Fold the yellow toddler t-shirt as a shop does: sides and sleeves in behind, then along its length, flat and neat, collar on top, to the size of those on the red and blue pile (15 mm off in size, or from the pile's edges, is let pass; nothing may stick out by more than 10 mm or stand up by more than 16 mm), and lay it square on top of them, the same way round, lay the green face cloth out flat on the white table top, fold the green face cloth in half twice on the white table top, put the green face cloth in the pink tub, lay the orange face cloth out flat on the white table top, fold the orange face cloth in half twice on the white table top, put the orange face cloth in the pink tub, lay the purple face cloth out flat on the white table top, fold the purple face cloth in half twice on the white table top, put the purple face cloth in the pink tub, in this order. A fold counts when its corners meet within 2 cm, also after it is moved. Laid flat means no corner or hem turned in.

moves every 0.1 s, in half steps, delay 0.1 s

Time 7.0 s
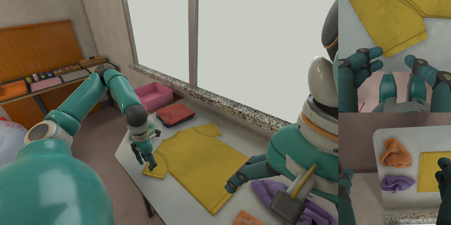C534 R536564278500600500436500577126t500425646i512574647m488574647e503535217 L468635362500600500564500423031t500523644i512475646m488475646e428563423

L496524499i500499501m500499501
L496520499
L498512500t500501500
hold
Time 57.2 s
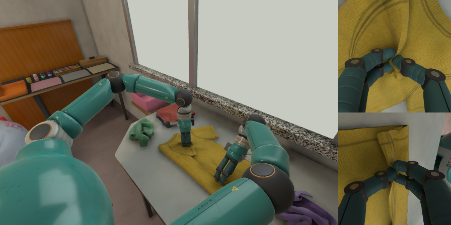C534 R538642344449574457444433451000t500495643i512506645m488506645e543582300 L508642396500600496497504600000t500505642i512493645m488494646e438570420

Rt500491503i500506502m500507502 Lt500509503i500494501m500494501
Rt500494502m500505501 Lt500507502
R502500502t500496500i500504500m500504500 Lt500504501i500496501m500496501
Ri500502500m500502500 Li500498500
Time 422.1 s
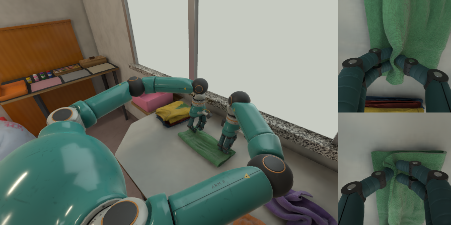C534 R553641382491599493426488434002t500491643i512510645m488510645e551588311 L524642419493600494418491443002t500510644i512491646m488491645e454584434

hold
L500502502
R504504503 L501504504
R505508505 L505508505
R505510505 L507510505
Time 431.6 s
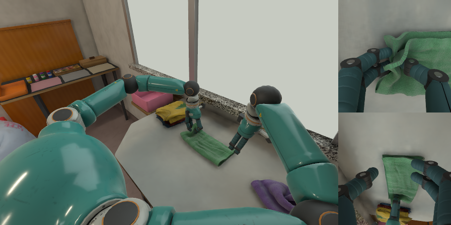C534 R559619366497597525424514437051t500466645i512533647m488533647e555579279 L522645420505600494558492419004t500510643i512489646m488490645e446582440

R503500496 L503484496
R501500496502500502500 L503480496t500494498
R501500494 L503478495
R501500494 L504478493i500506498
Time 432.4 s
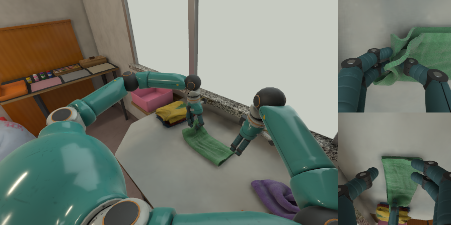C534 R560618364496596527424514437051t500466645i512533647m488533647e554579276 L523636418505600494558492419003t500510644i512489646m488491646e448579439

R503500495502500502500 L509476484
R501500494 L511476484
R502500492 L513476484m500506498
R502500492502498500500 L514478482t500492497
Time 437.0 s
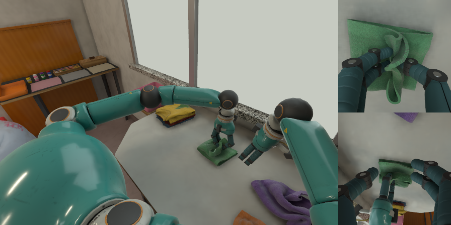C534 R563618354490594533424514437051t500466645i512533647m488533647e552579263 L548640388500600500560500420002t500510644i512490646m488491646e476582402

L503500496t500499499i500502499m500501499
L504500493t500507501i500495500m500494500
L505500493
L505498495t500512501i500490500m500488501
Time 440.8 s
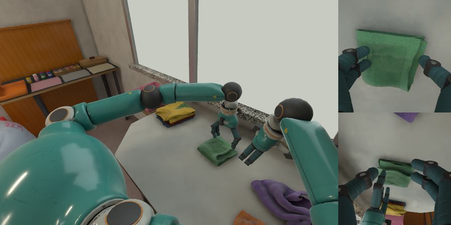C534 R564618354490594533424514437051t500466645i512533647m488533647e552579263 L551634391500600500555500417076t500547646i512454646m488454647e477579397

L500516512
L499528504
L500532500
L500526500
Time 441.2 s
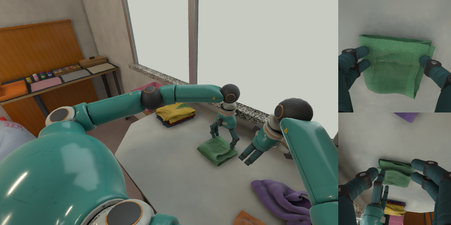C534 R564618354490594533424514437051t500466645i512533647m488533647e552579263 L551638393500600500554500416077t500548646i512453646m488453647e477581398

L500520498
L500514500
L500508500
L500502500
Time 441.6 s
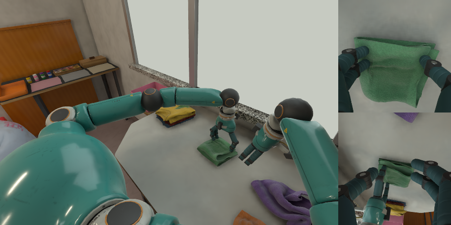C534 R563618354490594533424514437051t500466645i512533647m488533647e552579263 L551642393500600500554500416078t500548646i512453646m488453646e477583399

L500490500
L500476500
L500462500
L498456500
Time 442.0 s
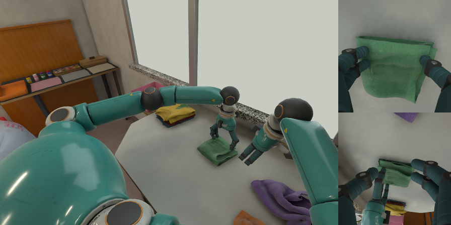C534 R564618354490594533424514437051t500466645i512533647m488533647e552579263 L551638393500600500555500416078t500548646i512453646m488453647e477582399

L489470494
L478488486
L469498480
L464496475
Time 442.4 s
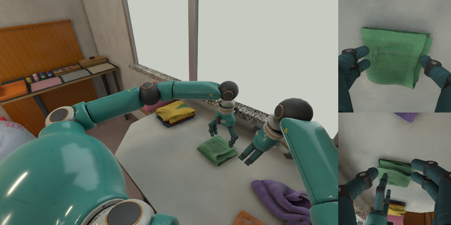C534 R563618354490594533424514437051t500466645i512533647m488533647e552579263 L548633391500600500555500416078t500548646i512453646m488453647e475578402

L460496474e480482539
L458496473
R500500500 L458496473
L460498474
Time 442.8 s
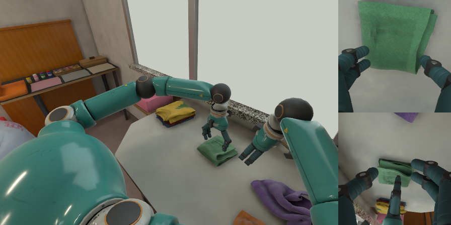C534 R563618354490594533424514437051t500466645i512533647m488533647e552578263 L539632385501600500554500416078t500548646i512453646m488453647e471575411

L468498477
L473502482
L485518491
L496536497
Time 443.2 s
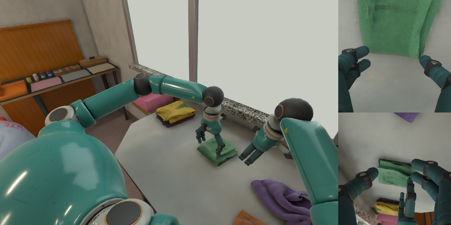C534 R563618354490594533424514437051t500466645i512533647m488533647e552578263 L533632380501600500555500416078t500548646i512453646m488453647e468574416

L500540498
L500534500
L500526500
L500518500
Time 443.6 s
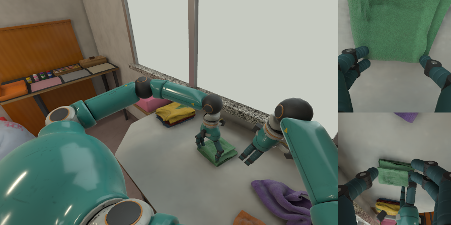C534 R564618354490594533424514437051t500466645i512533647m488533647e552578263 L533640380500600500555500416078t500548646i512453646m488453647e468578416

hold
L500500500
L500488500
L500472500
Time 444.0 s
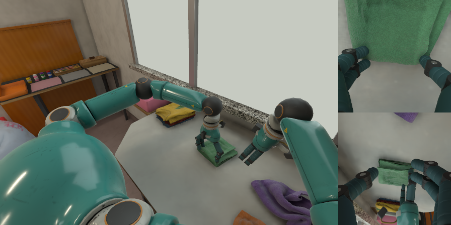C534 R564617354490594533424514437051t500466645i512533647m488533647e552578263 L533641380500600500554500416078t500548646i512453646m488453646e468579416

L500458502
L502452502t500499500i500501500m500501500
L504466509t500494500i500504500m500504500
L507482518t500496500
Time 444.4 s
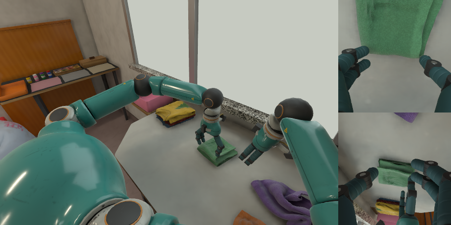C534 R563617354490594533424514437051t500466645i512533647m488533647e552578263 L533633381500600500554500416077t500548646i512453646m488453646e468575416

L509486524t500498500i500502500m500502500
L511484527t500494500i500505500m500505500
L510484531t500496500i500505500m500505500
L512484533t500496500i500505500m500505500
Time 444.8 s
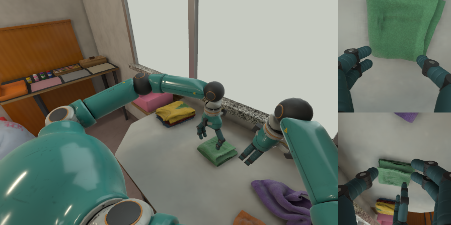C534 R564618354490594533424514437051t500466645i512533647m488533647e552578263 L535629386500600500554500416067t500542646i512458646m488458646e467573416

L512484531t500495500i500505500m500505500
L511486529i500505500m500505500
L509488526t500495500i500505500m500505500
L508490522t500498500i500501500m500501500
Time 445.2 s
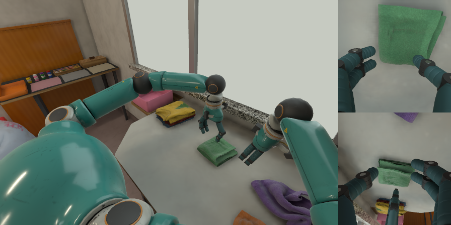C534 R564618354490594533424514437051t500466645i512533647m488533647e552578263 L537626393500600500555500416056t500537646i512464646m488464647e467572417

L506494511t500494499i500504500m500504500
Lt500498500i500502500m500502500
L500500500t500494499i500505500m500505500
Lt500501500i500501500m500501500
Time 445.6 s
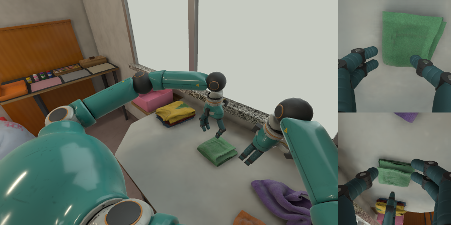C534 R564618354490594533424514437051t500466645i512533647m488533647e552578263 L538625395500600500555500416049t500533645i512467647m488467647e467572416

L500500498
L509502484502500502500
L518504469504502503500t500501500
L523510458505502503500
L525516456505500505500m500501500
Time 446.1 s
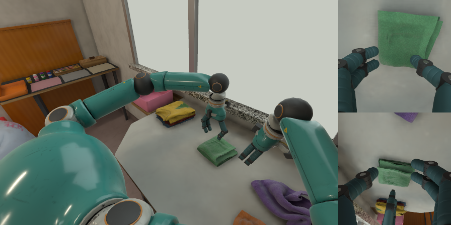C534 R564618354490594533424514437051t500466645i512533647m488533647e552578263 L540626392499600501554501416048t500533645i512468647m488468647e470572412

L525522456505500505500t500496500i500503500m500503500
L523528458505500503500t500498500i500502500m500502500
L519532465507500504500t500497500i500503500m500503500
L516534473505500503500t500501500i500501500m500501500
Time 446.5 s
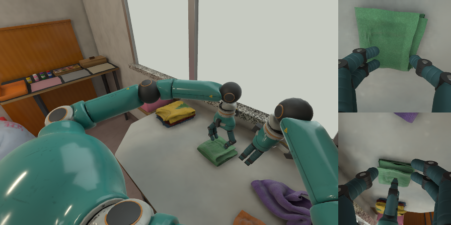C534 R564618354490594533424514437051t500466645i512533647m488533647e552578263 L545630382495600505554507416045t500531645i512469647m488469647e476575398

L513536478504500503500t500501500m500499500
L509538485i500499500m500499500
L506538491
L503534495
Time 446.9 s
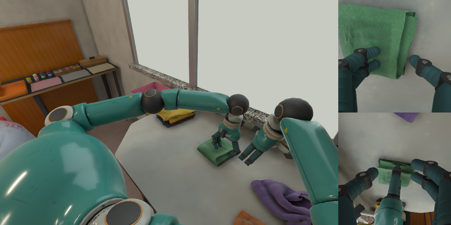C534 R564617354490594533424514437051t500466645i512533647m488533647e552578263 L548638378493599508554510416045t500532645i512470647m488470647e479580388

L501522496
hold
hold
hold
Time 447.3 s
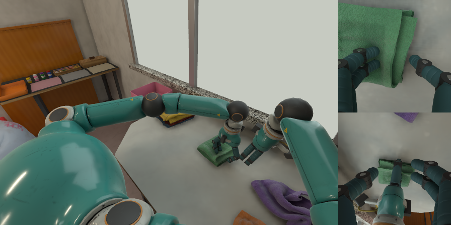C534 R563617354490594533424514437051t500466645i512533647m488533647e552578263 L548643377493599508554510416045t500532645i512469647m488469647e480583388

L500500502t500499500i500501500m500501500
L497500504t500495499i500504499m500504499
L497500505t500496500i500505500m500505500
L496500507t500496500m500505500
L497500505t500497501i500504501m500504501
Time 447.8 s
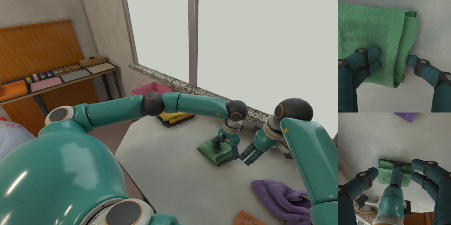C534 R564618354490594533424514437051t500466645i512533647m488533647e552578263 L548642378493599508554510416038t500528645i512473646m488473646e479582389

L497500505t500496500i500504500m500504500
L496502507t500496500i500505500m500505500
L496502507t500495500i500505500m500505500
L497500505t500496500i500504500m500505500
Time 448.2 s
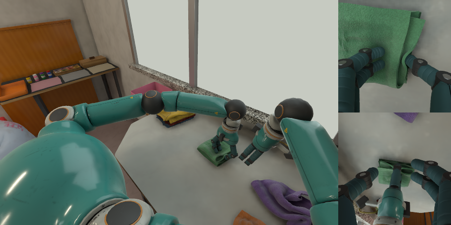C534 R564618354490594533424514437051t500466645i512533647m488533647e552578263 L547643379493599508554510416029t500524645i512478646m488478646e479582392

L497500505t500496500i500504500m500504500
L497502505t500496500i500504500m500504500
L497502505t500496500i500504500m500504500
L497500505t500496500i500504500m500504500
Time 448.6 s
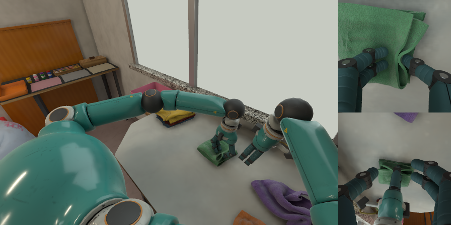C534 R564617354490594533424514437051t500466645i512533647m488533647e552578263 L546642380493599508554510416019t500520645i512483646m488483646e478582394

Lt500495500i500504500m500504500
L500502502i500504500m500504500
Lt500495500i500504500m500504500
Lt500495500i500504500m500504500
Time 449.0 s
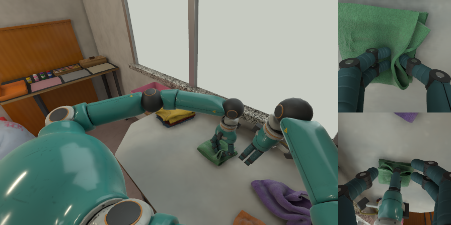C534 R563617354490594533424514437051t500466645i512533647m488533647e552578263 L546642381493599508554510416010t500515645i512487646m488487646e478582395

Li500504500m500505500
Lt500495500i500505500m500505500
Lt500495500i500505500m500506500
Lt500494500i500506500m500506500
Lt500498499i500507499m500507499
Li500508499m500506499
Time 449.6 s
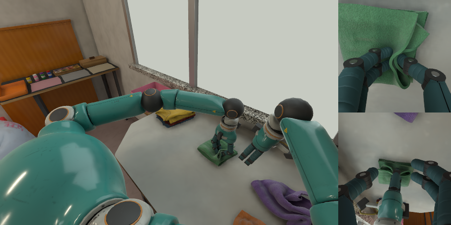C534 R563617354490594533424514437051t500466645i512533647m488533647e552578263 L546642381493599508554510416004t500511647i512490648m488490648e478582395

Lt500495498i500504498m500505498
Lt500490497i500506497m500507497
Lt500486495i500508496m500510496
Lt500485494i500510496m500511495
hold
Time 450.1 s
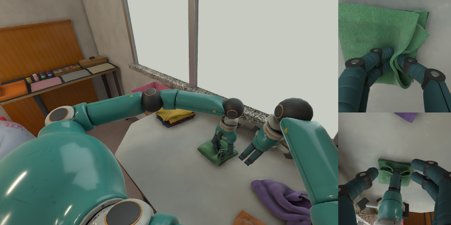C534 R563617354490594533424514437051t500466645i512533647m488533647e552578263 L546642381493599508554510416002t500511647i512491648m488492648e478582395

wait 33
L500494500
L498486502498500500500
L497478504496500497500
L496474507496500497500
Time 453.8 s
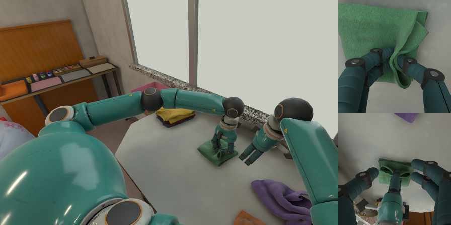C534 R564618354490594533424514437051t500466645i512533647m488533647e552578263 L546641381493600507554510416001t500510647i512491648m488492648e478581396

L494470509496500497500
L491468513496500497500
L488466518496500497500
L485466524495500497500
